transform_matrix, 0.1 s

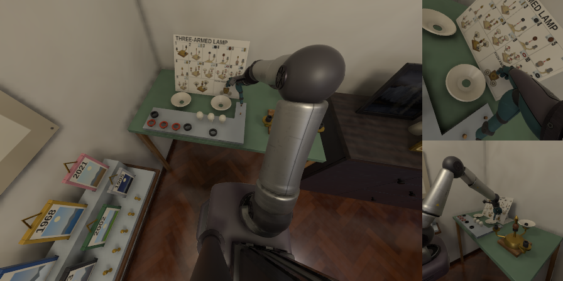R 636 125 872, -1 0 -100, 83 55 0, 96, tips 15 -28 114, 21 121 114, 4 122 116, -12 122 112, -29 119 91. Base. Camera 8 164 1426, 49 7 -87, 14 -99 0
matrix: -0.555 0.832 -0.005 0.636 0.832 0.555 0.000 0.125 0.003 -0.005 -1.000 0.872; gripper: 0.096; thumb: 0.015 -0.028 0.114; index: 0.021 0.121 0.114; middle: 0.004 0.122 0.116; ring: -0.012 0.122 0.112; little: -0.029 0.119 0.091
base: 0.000 0.000 0.000

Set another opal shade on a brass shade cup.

matrix: -0.625 0.780 0.002 0.628 0.780 0.625 0.000 0.179 -0.001 0.002 -1.000 0.847; middle: 0.004 0.122 0.115
